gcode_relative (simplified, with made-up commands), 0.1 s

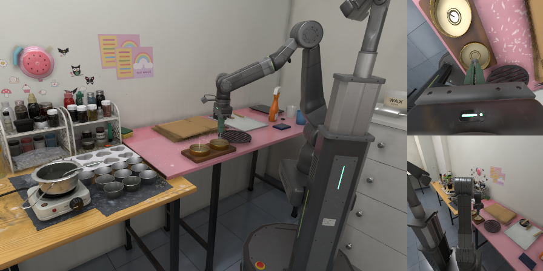R 80 446 883, 0 0 -100, 93 38 0, 2. Base. Camera -1077 441 1292, 93 7 -36, 9 -99 5

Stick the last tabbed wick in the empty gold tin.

G91 G1 X0.2 Y0.0 Z-4.7 A0.0 B0.0 C0.0 S2.9
